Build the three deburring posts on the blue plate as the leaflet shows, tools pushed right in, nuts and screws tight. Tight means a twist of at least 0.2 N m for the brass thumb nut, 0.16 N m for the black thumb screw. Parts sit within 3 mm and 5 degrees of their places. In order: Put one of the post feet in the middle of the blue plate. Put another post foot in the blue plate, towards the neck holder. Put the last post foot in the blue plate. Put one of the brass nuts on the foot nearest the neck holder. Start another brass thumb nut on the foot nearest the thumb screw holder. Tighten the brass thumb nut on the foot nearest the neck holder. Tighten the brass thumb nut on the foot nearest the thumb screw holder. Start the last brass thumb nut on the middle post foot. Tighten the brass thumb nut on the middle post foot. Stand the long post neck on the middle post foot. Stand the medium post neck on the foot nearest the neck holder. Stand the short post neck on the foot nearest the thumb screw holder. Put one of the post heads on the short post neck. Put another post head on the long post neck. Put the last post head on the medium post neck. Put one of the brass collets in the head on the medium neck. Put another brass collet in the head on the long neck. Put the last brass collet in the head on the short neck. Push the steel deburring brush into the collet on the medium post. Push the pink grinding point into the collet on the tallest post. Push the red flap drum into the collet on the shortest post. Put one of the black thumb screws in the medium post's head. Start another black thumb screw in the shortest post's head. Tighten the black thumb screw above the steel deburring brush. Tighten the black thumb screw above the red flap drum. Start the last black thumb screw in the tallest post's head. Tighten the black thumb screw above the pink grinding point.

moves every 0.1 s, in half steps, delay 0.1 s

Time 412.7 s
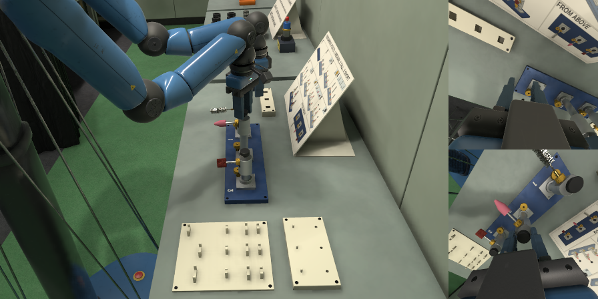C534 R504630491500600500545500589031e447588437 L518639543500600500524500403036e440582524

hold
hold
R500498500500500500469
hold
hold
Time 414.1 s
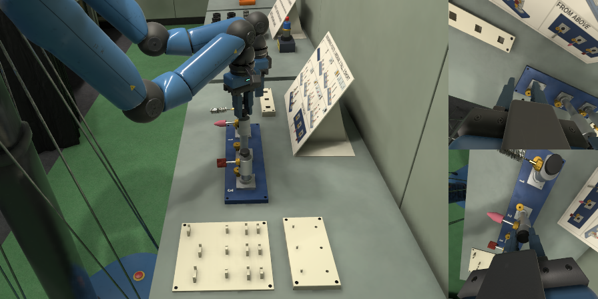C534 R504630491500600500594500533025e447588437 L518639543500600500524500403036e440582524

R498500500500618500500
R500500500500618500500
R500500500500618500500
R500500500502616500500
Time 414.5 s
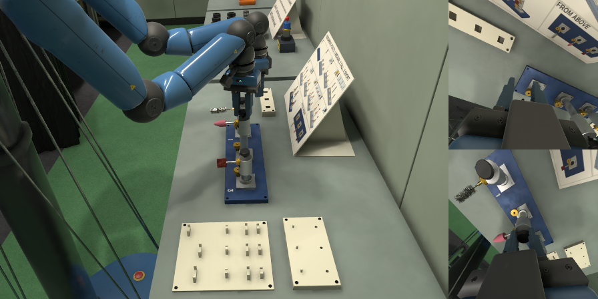C534 R504630491500600500585500447025e447588437 L518639543500600500524500403036e440582524

R500500500502618500500
R500500500500618500500
R500500500500618500500
R498500500502616500500
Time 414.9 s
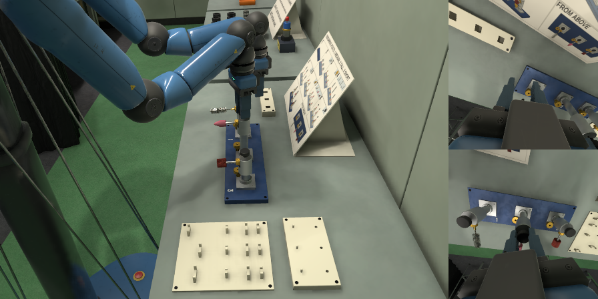C534 R504630491500600499511499401025e447588437 L518639543500600500524500403036e440582524

R498500500502616500500
R500500500500618500500
R500500500500618500500
R500500500500618500500
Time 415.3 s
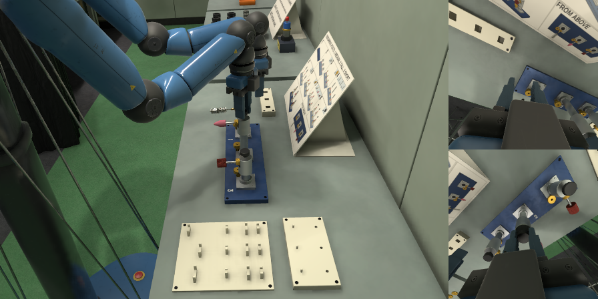C534 R504630491500600500430500429025e447588437 L518639543500600500524500403036e440582524

R500500500500618500500
R500500500500618500500
R500500500500618500500
R498500500500616500500
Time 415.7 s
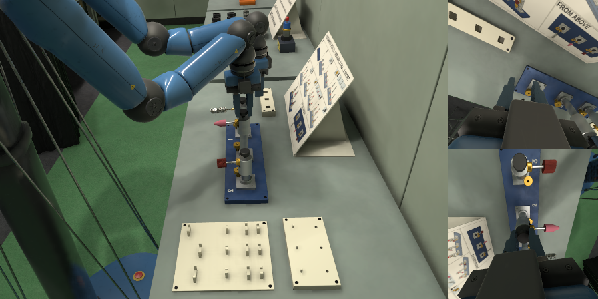C534 R504630491500600500401500511025e447588437 L518639543500600500524500403036e440582524

R498500500500590500500
R500500500500544500500
hold
hold
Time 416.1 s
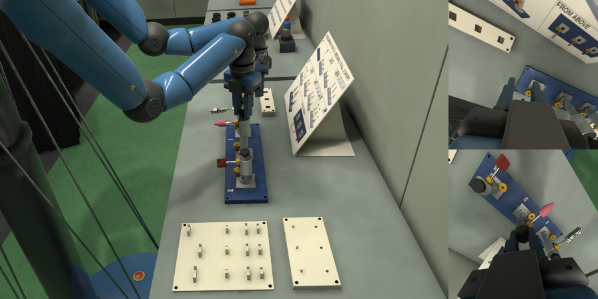C534 R504630491500600500420500559025e447588437 L518639543500600500524500403036e440582524

R498500500500500500510
R498500500500500500507
hold
hold
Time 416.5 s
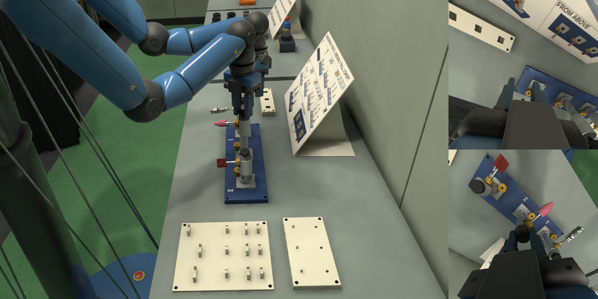C534 R504630491500600500420500559032e447588437 L518639543500600500524500403036e440582524

R500500498500492500500
R500498498500450500500
R500498500500406500500
R500500500500386500500
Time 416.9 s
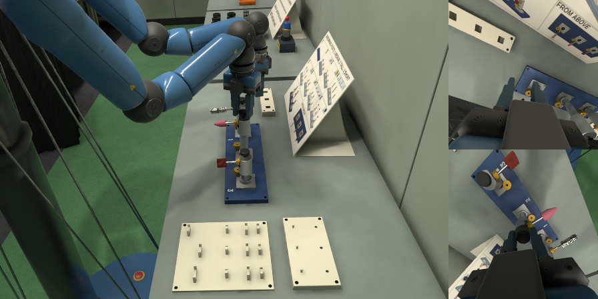C534 R504630491500600500403500526032e447588437 L518639543500600500524500403036e440582524

R500500500500382500500
R500500500500382500500
R500498500500384500500
R500498500500384500500
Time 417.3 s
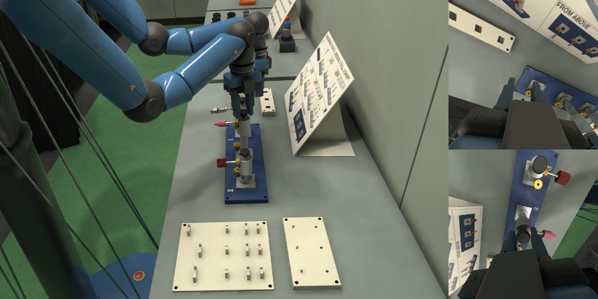C534 R504630491500600500419500441032e447588437 L518639543500600500524500403036e440582524

R500500500500382500500
R500500500500382500500
R498500500500382500500
R498498500500384500500
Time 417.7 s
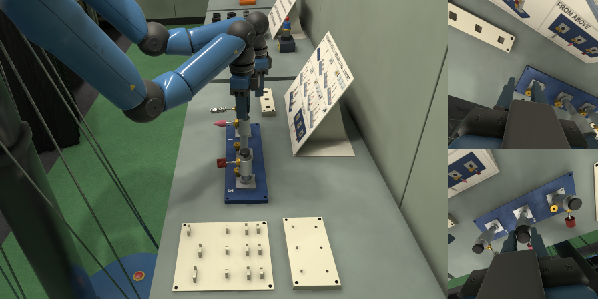C534 R504630491500600500496500400032e447588437 L518639543500600500524500403036e440582524

R500500500500384500500
R500500500500382500500
R500498498500382500500
R500498498500382500500
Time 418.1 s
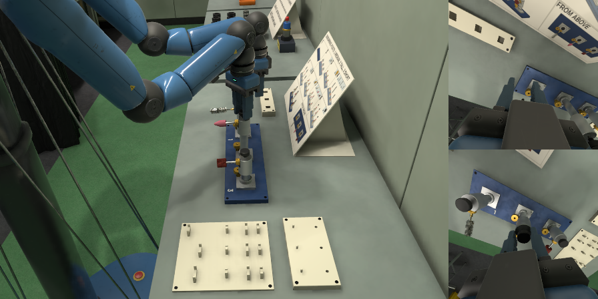C534 R504630491500600500582500443032e447588437 L518639543500600500524500403036e440582524

R500500500500382500500
R500500500500384500500
R500500500500384500500
R498500500500382498500
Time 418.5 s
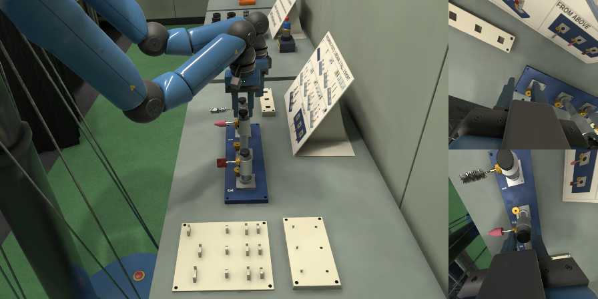C534 R504630491500600500599500517032e447588437 L518639543500600500524500403036e440582524

R498498500500382498500
R500498500500384500500
R500500500500390500500
R500500500500432500500
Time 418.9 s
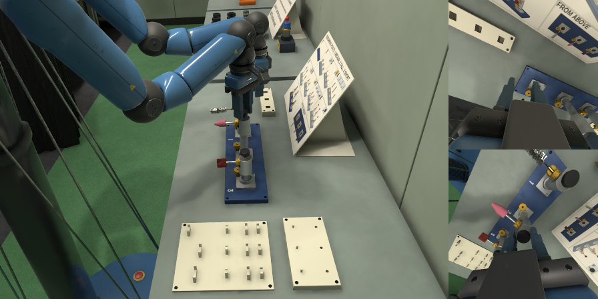C534 R504630491500600500550500587032e447588437 L518639543500600500524500403036e440582524

R500500500500476500500
hold
hold
R498498498500502500469
hold
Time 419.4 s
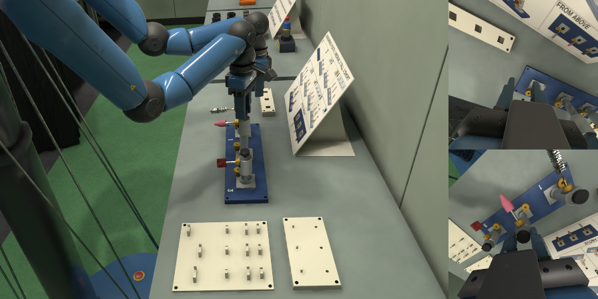C534 R504630491500600500541500591032e447588437 L518639543500600500524500403036e440582524

R500500500
hold
R500500500500508500500
R500500500500548500500
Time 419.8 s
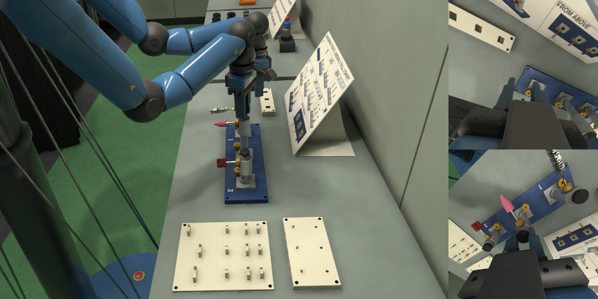C534 R504630491500600500543500590024e447588437 L518639543500600500524500403036e440582524

R500500500500594500500
R500500500500614500500
R500500500500616500500
R500500500500618500500
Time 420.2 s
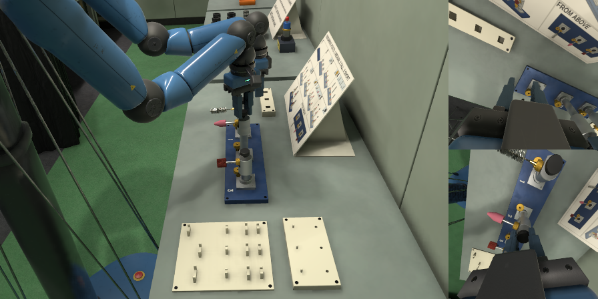C534 R504630491500600500594500533024e447588437 L518639543500600500524500403036e440582524

R500500500500618500500
R500500498500618500500
R500500498500618500500
R500500500498616500500
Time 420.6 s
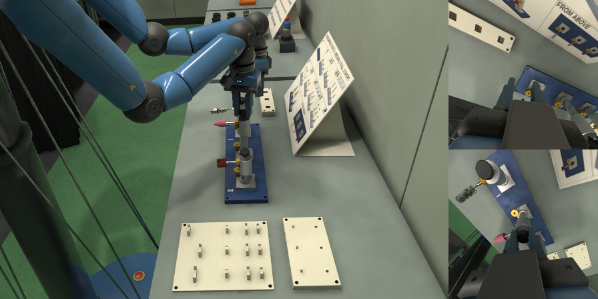C534 R504630491500600501585500447024e447588437 L518639543500600500524500403036e440582524

R498500500498616500500
R498500498500618500500
R500500498500618500500
R500500498500618502500
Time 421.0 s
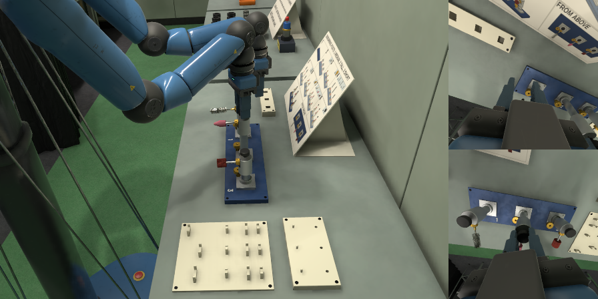C534 R504630491501600500512500401024e447588437 L518639543500600500524500403036e440582524

R498500500500618502500
R498500500500618500500
R498500500500616500500
R498500500500618502500
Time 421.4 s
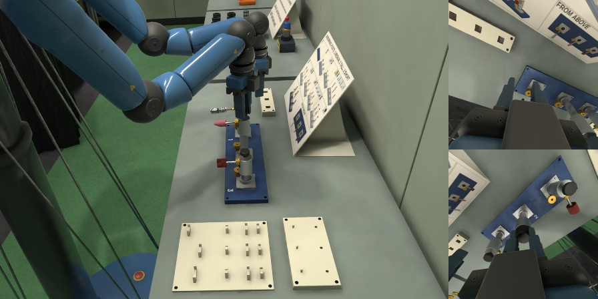C534 R504630491501600500430500429024e447588437 L518639543500600500524500403036e440582524

R500500500500618502500
R500500500500618500500
R498500500500618500500
R498500500502616500500
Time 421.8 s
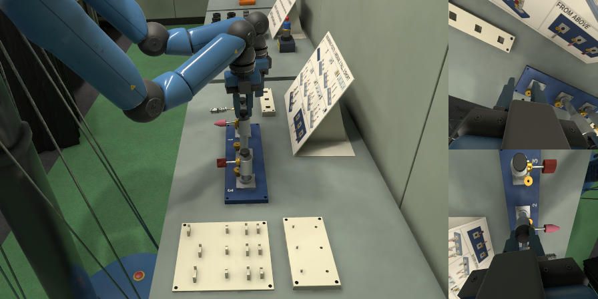C534 R504630491500600500401500511024e447588437 L518639543500600500524500403036e440582524

R498500500502608500500
R500500500500568500500
R500500500500524500500
hold
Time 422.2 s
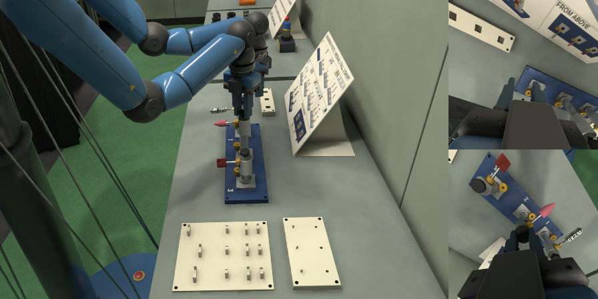C534 R504630491500600500419500559024e447588437 L518639543500600500524500403036e440582524

hold
R500500500500500500510
R500500500500500500507
hold
hold
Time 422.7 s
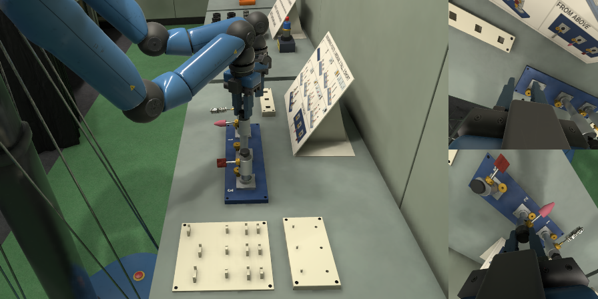C534 R504631491500600500419500559034e447588437 L518639543500600500524500403036e440582524

R500500500500492500500
R500500500500450500500
R500498500500408500500
R498498500500388500500
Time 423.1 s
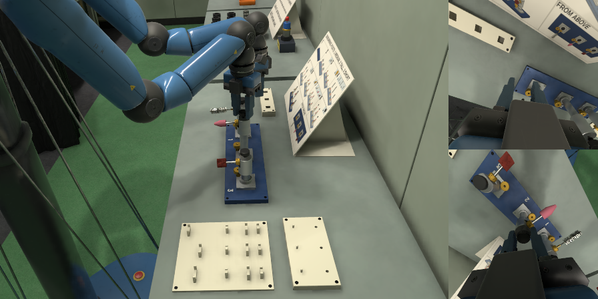C534 R504631491500600500407500536031e447588437 L518639543500600500524500403036e440582524

R498500500500384500500
R500500500500384500500
R500500500500384500500
R500498500500384500500
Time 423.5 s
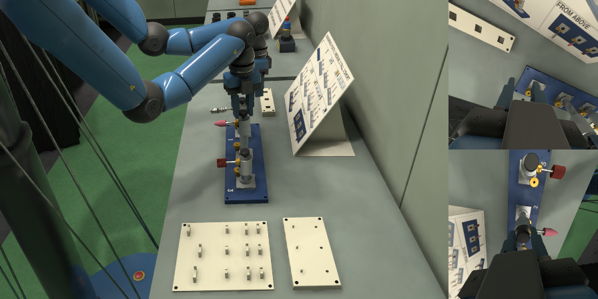C534 R504631491500600500419500442031e447588437 L518639543500600500524500403036e440582524

R500500498500384500500
R500500500500384500500
R498500500498384500500
R498498500498384500500
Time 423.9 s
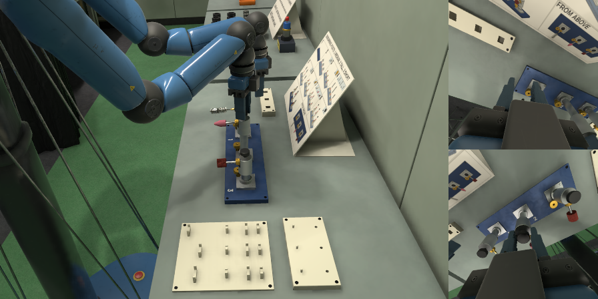C534 R504631491500600500482500402031e447588437 L518639543500600500524500403036e440582524

R500498500500384500500
R500500500500384500500
R500500500500386500500
R500500500500386500500
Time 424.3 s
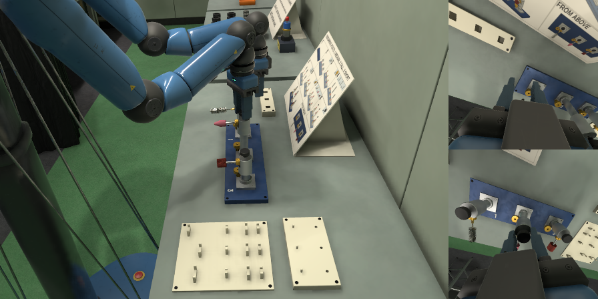C534 R504631491500600500565500424031e447588437 L518639543500600500524500403036e440582524

R500498498500384500500
R500498498500384500500
R500500500500384500500
R500500500500384500500
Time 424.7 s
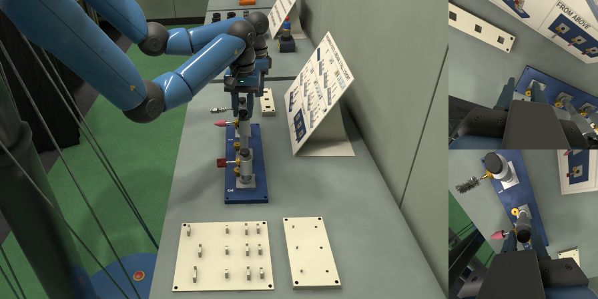C534 R504630490500600500600500502031e447588437 L518639543500600500524500403036e440582524

R498500500500384500500
R498500500500384498500
R500500500500384498500
R500498500500384500500
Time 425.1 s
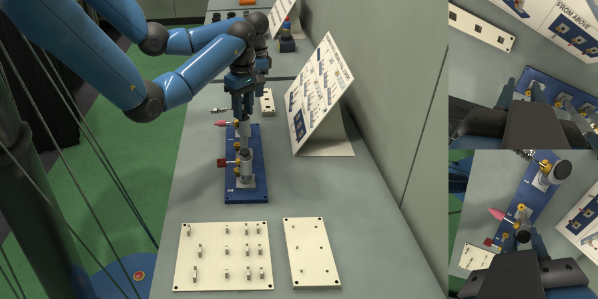C534 R504631491500600500562500579031e447588437 L518639543500600500524500403036e440582524

R500498500500392500500
R500500500500434500500
R500500500500478500500
hold
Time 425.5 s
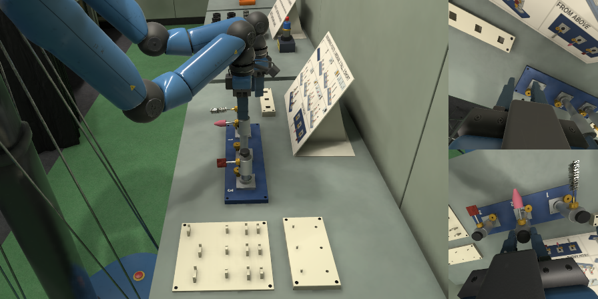C534 R504631491500600500504500600031e447588437 L518639543500600500524500403036e440582524

hold
R498498500500500500469
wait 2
R500500498
hold
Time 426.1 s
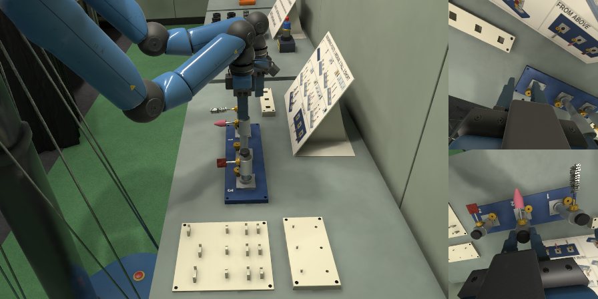C534 R504630491500600500503500600025e447588437 L518639543500600500524500403036e440582524

hold
R500500500500508500500
R500500500500548500500
R500500500500592500500
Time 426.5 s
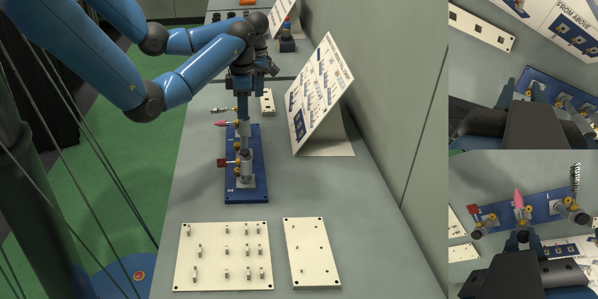C534 R504630491500600500519500598025e447588437 L518639543500600500524500403036e440582524

R500500500500612500500
R500500500500614500500
R500500500500614500500
R500500498500614500500
